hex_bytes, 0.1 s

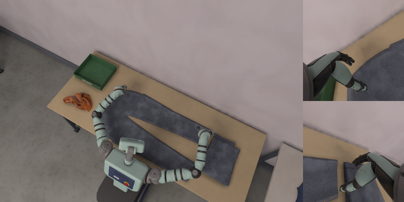R 517 1771 552, -3 100 8, 94 0 35, 69, tips 13 -1 104, 18 80 105, 4 80 105. L -225 1812 989, 5 100 -2, -11 -1 -99, 69, tips 13 1 105, 18 -80 105, 4 -80 105. Base. Camera 2741, 2 90 44, 100 -2 0

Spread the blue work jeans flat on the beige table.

8A384A88780A8217C322A8008008008008008008008008007FB79D83A8047F67F4242800800800800800800800800800800800800
